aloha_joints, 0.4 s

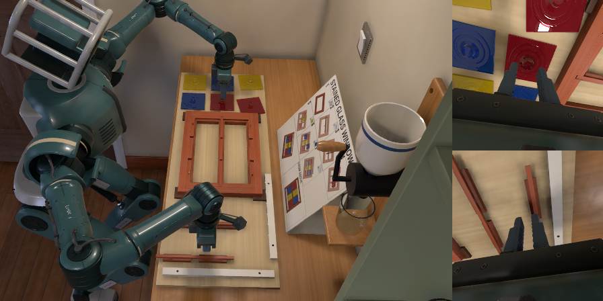R joints 110 68 -108 109 -83 88 -141, 422 -332 72, 0 0 -100, 2 -100 0, 15. L joints 114 57 -116 102 101 -82 41, 459 302 66, 0 0 -100, 0 -100 0, 32. Torso joints 251. Base. Camera 438 -934 1118, 2 67 -74, 100 1 4
[1.985, 1.001, -2.024, 1.774, 1.767, -1.432, 0.708, 0.29, 1.925, 1.186, -1.891, 1.902, -1.445, 1.534, -2.469, 0.13, 0.251, 0.000, 0.000, 0.000]

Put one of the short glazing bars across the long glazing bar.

[1.985, 1.001, -2.024, 1.773, 1.767, -1.432, 0.708, 0.29, 1.939, 1.241, -1.908, 1.918, -1.457, 1.539, -2.489, 0.13, 0.251, 0.000, 0.000, 0.000]
